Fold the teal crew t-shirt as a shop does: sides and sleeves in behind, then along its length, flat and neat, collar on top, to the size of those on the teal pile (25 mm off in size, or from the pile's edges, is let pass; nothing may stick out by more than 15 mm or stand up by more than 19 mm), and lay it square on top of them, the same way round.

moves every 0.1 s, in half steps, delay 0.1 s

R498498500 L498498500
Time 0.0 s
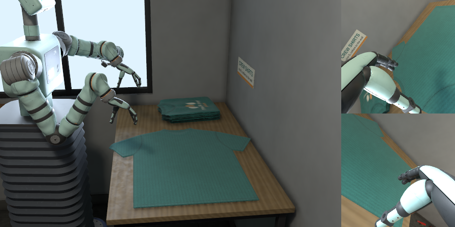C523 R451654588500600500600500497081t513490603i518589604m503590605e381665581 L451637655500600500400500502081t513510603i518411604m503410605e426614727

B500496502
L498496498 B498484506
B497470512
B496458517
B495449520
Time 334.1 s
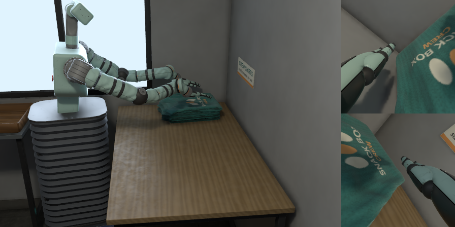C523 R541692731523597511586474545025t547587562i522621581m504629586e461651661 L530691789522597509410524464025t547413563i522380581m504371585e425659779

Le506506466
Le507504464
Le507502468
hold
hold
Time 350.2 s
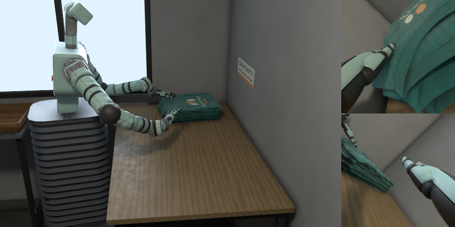C523 R506695672537571560538429560026t547587562i523622580m503629586e438644587 L492708782520597511415523452027t547413563i522378580m504369581e391683784

Lm500502504
Lm500502503
Lm500500501
hold
hold
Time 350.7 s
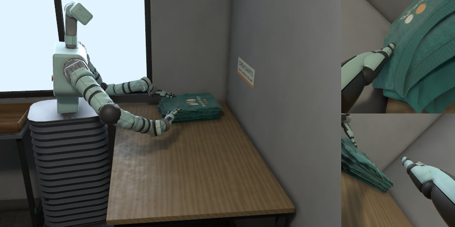C523 R506695672537571560538429560026t547587562i523622580m503629586e438644587 L492708782520597511415523452026t547413563i522378580m504371585e391683784

hold
L499490502
L497480501m500501501
L497472501
L497468501
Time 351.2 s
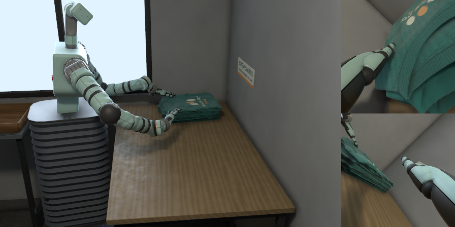C523 R506695672537571560538429560026t547587562i523622580m503629586e438644587 L491705782520597511415523452025t547413563i522378580m504372586e392683783

L496464500m500500499
L496462498
L495460496
L495458491e512496497
L492458488499500502500
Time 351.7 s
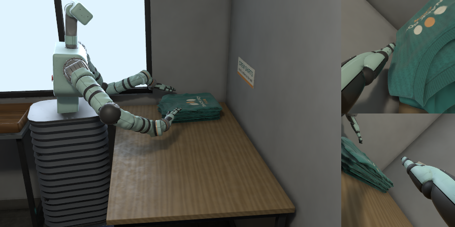C523 R506695672537571560538429560026t547587562i523622580m503629586e438644587 L491696781520597511415523452025t547413563i522378580m504372586e393683782

L491460485
L491462481
L491464479
L491468479e516494494
L491472479499500502500e515490506
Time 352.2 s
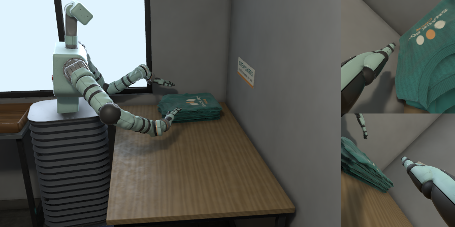C523 R506695671537571560538429560026t547587562i523622580m503629586e438644587 L489685775519598511415522452025t547413563i522378580m504372585e397682778

L492478483e513492501
L493480486
L495488491
hold
hold
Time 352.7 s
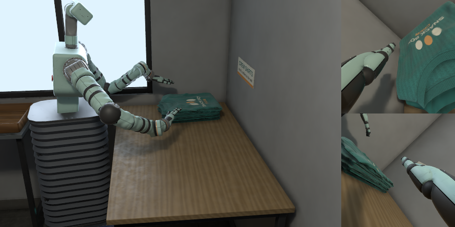C523 R506695671537571560538429560026t547587562i523622580m503629586e438644587 L488682772518598510415521452025t547413563i522378580m504372585e399682777

hold
L504500506
L513502510
L519502512
L521502513501502498500
L522504514
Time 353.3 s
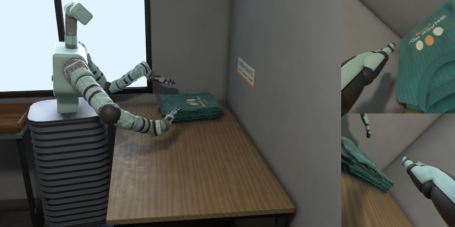C523 R506695672537571560538429560026t547587562i523622580m503629586e438644587 L491683774518598510414521453025t547413563i522378580m504372585e401680779

L523508516
L523510516501502498500
L525510517
L525512517
L525514517499502497500
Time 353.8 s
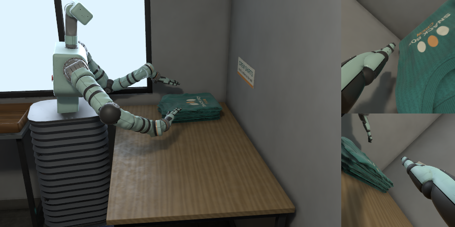C523 R506695672537571560538429560026t547587562i523622580m503629586e438644587 L499686778519598511414522454025t547413563i522378580m504372585e405677783

L524518515e511486520
L522518514501502498500
L520518515
L518520514501502498500
L517522511
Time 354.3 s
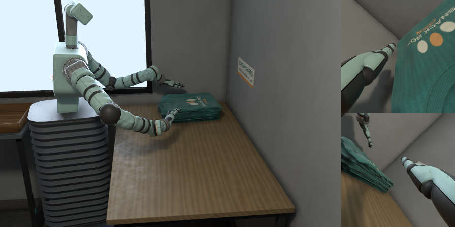C523 R506695672537571560538429560026t547587562i523622580m503629586e438644587 L506692782520597511413523455025t547413563i522378580m504372585e407674786

L513522510501502498500
L509522510502502496500
L505522509
L504524506
L505524504498502499500
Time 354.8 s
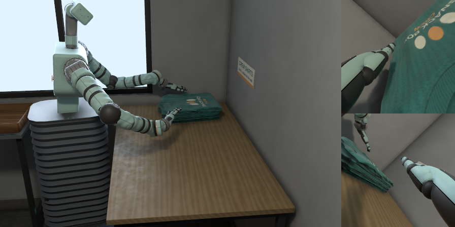C523 R506695672537571560538429560026t547587562i523622580m503629586e437644587 L510699785522597512413524457025t547413563i522378580m504372585e408673787

L503524503
L500522504
L501520503
L499520502
L499518502
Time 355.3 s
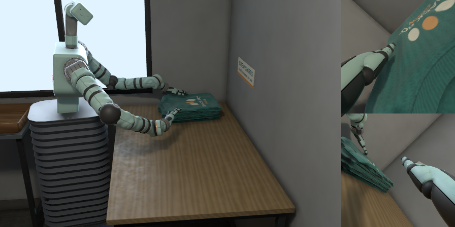C523 R506695672537571560538429560026t547587562i523622580m503629586e438644587 L511706785522597511413524457025t547413563i522378580m504372585e408673786

L499514502
L497506501
Lm500500501
hold
Lm500501502
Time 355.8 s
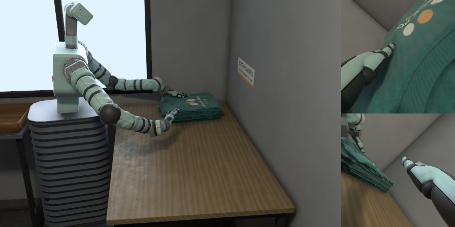C523 R506695672537571560538429560026t547587562i523622580m503629586e438644587 L511709785522597511413524457026t547413563i522378580m504370584e408673786

hold
Lm500502502
hold
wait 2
L497488501
L497478501m500501502
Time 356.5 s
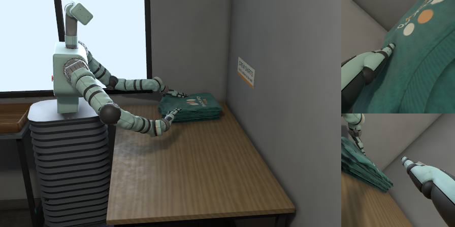C523 R506695672537571560538429560026t547587562i523622580m503629586e438644587 L511708785522597511413524457025t547413563i522378580m504371586e408673786

L497472501m500501501
L497470501m500500499
L496468500m500498498
L496464498m500498497e507492505
L494462498e507492505
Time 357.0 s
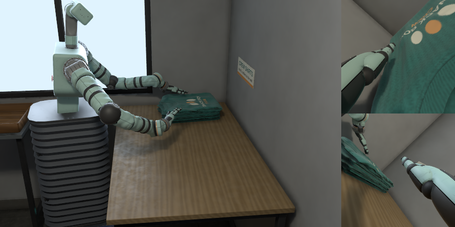C523 R506695672537571560538429560026t547587562i523622580m503629586e438644587 L511700785522597511413524457025t547413563i522378580m504372587e408672787

L491462496499498502500e506494500
L486462492
L484462487
L480462485499500502500
L477464484
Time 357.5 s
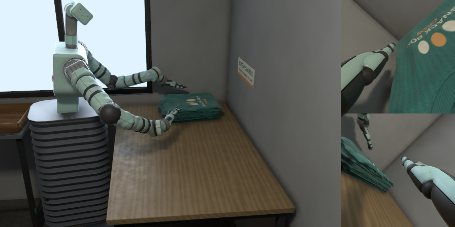C523 R506695672537571560538429560026t547587562i523622580m503629586e437644587 L507690782521597510413523456024t547413563i522378580m504373589e408673786

L475466481
L474468480499498502500
L473470478
L473474478
L473478478499500502500
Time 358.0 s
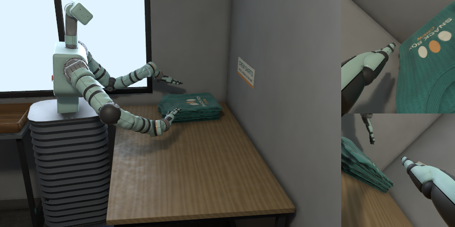C523 R506695672537571560538429560026t547587562i523622580m503629586e438644587 L501683777520597510413522456024t547413563i522378580m504373589e407675783

L474480480
L477482484
L481486488
L488492493
Le504498502
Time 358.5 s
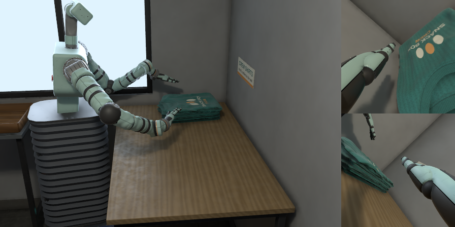C523 R506695672537571560538429560026t547587562i523622580m503629586e438644587 L495679772519598510413522456024t547413563i522378580m504373589e405678778

hold
hold
R497494501
R497486501e495498502 L497486501e499494476
R497470501501500498500e492488503 L497470501e497484451
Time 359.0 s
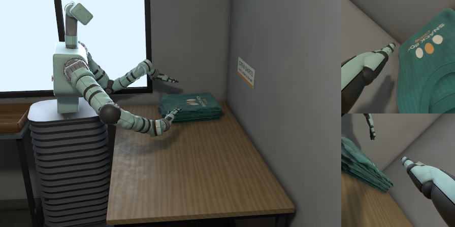C523 R506694672537571560538429560026t547587562i523622580m503629586e437644587 L495678772519598510413521456024t547413563i522378580m504373589e405678777

R496454500e491472505 L496454498e496470442
R496446500e492464503 L496446498e499460441
R497446501e494460504 L497446501e500456448
R499456502e498464506 L497458503e497456462
R499460502e497466507 L498464504e495456470
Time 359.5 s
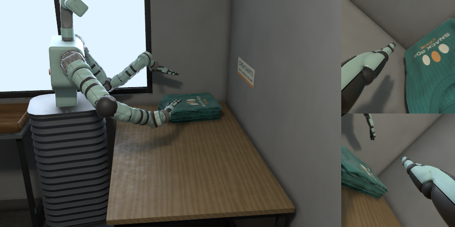C523 R506681671538570560537429560026t547587562i523622580m503629586e435634587 L495665772519598509413521456024t547413563i522378580m504373589e405667762

R497460503e497466507 L499460502e496454468
R497460501e496464505 L497458501e497452462
R497466501e497468507 L497466501e495454461
R497478501499500502500e498478510 L497480501e494462463
R497492501 L497494501e496480472
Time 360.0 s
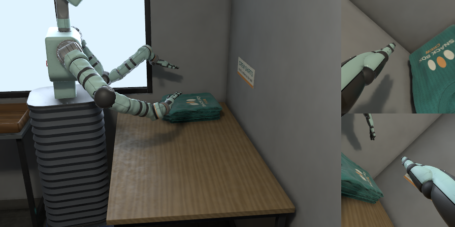C523 R506673671537571560537429560026t547587562i523622580m503629586e433625589 L495656772519598510413521456024t547413563i522378580m504373589e403655752

hold
hold
hold
hold
R492494499498502499500 L484496497500500500500e493506506
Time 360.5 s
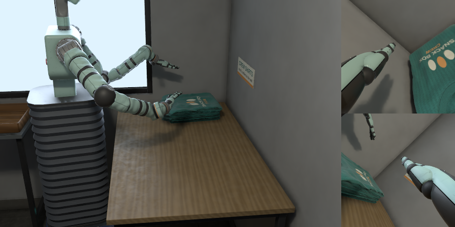C523 R506673672537571560538429560026t547587562i523622580m503629586e433625589 L496657772519598510413521456024t547413563i522378580m504373589e403655750

R485492494497504501500 L471496496499502502500e485512515
R482492490497504503500 L463498495499504502500e478516521
R483492489497504503500 L458500495499506502500e474518521
R481492488496506505500 L455500494499508502500e470518520
R479490487494508504500 L451502492499508502500e467520521
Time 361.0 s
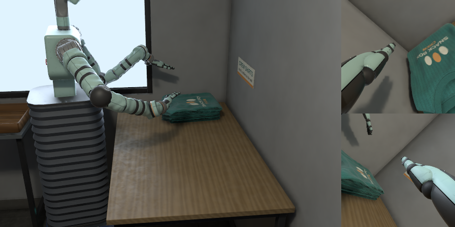C523 R502672668537574556542433560026t547587562i523622580m503629586e429624585 L486657770518598509411520460024t547413563i522378580m504373589e396660755

R476490485494508504500 L447504491497508503500e462520529
R474492485494508504500 L443506491497508503500e460518537
R474490485493508506500 L440506492498508504500e456516542
R474490485493508506500 L440510492498508504500e455514546
R475490483493510506500 L441512490498508504500e452510547
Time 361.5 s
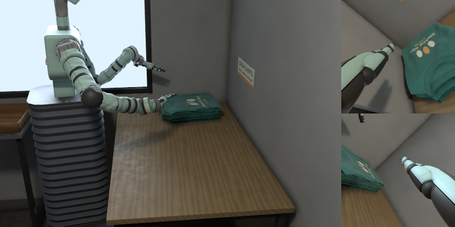C523 R496671663538579548550439561026t547587562i523622580m503629586e421624580 L471660767517598507408518466024t547413563i522378580m504373589e383665766

R473490482493510506500 L439514491498506504500e450508551
R473490482494510504500 L439518491497506503500e448506545
R475492483494510504500 L440522492497506503500e443508526
R475492483493508506500 L445522492499506502500
R477492484493508506500 L448524493499506502500e441508497
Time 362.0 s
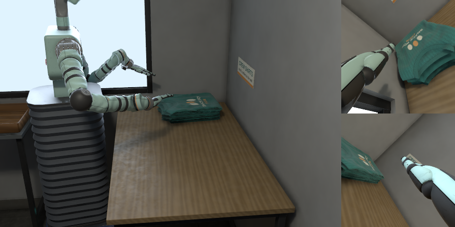C523 R489669658538584540559445559026t547587562i523622580m503629586e411625576 L455665764515599505405516472024t547413563i522378580m504373589e368667775

R478492484494508504500 L451526492498504504500
R478492486494508504500 L455524494498504504500
R479492489494506504500 L458522495499504502500
R482492490497506503500 L464520498499504502500
R486494492497506503500 L470518498
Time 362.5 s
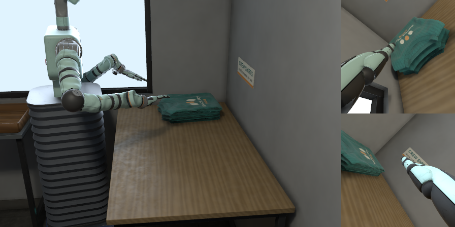C523 R484668654537587533565451558026t547587562i523622580m503629586e405625574 L444672762514599504404514475024t547413563i522378580m504373589e355668775

R488494493497504503500 L475516498499502502500
L486508498
L496500500
hold
hold
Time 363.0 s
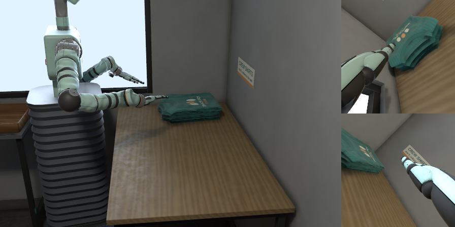C523 R482668652536588531567452557026t547587562i523622580m503629586e402624573 L440675761513599503404513477024t547413563i522378580m504373589e349667776

hold
hold
R498496504
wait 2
R499498502
hold
Lt513506499i499505506
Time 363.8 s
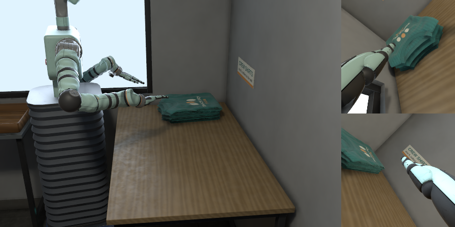C523 R483668653536588531567452557026t547587562i523622580m503629586e403625574 L440675761513599503404513477024t547413563i522378580m504373589e349667776

Li498507507m500503503
Lt513506499i497505506m499508508
Lt511506498i498504504m499508508
Lt510506498i499503503m499509507
Lt508505498i499504504m500508506
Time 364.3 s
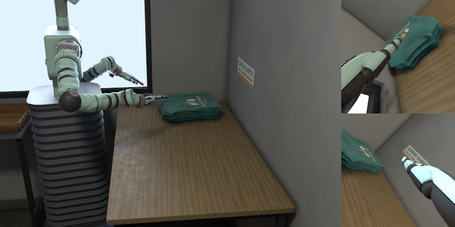C523 R483668653536588531567452557026t547587562i523622580m503629586e403625574 L440675761513599503404513477025t564421561i520385588m503383598e349667776

Lt508506498i500503503m500508506
Lt510508498i500504503m500508505
Lt511509498i500505504m500505503
Lt511510497i499505504m500501501
Lt510509497m500501500
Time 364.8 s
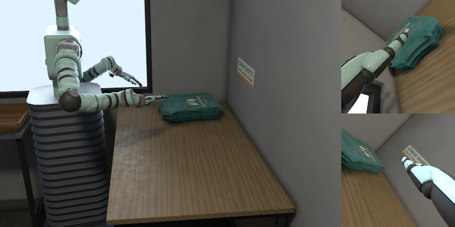C523 R483668653536588531567452557026t547587562i523622580m503629586e403625574 L440675761513599503404513477027t578432558i519392594m503392604e349667776

Lt509510496i499504503
Lt508509496i500506504m500501500
Ri499498501 Lt506507497i500506504m500503501
Rt509494504i499495506m500498502 Lt505507497i500506504m500504502
Rt519473517i497486513m500489509 Lt505508497i500506503
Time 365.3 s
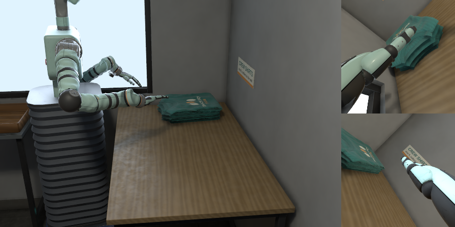C523 R483668653536588531567452557025t548586563i522620582m503628586e403625574 L440675761513599503404513477034t589444553i519399599m503395605e349667776

Rt512447533i496477519m500478516 Lt506509496i500506503m500503501
Rt484427538i496477516m500469515 Lt507511496i500505502
Rt452424527i498483511m500474511 Lt506512495i500504502
Rt453448512i499488506m500483505 Lt505512495i499504502m500502500
Rt469471500m500491502 Lt506514494i499504502m500503500
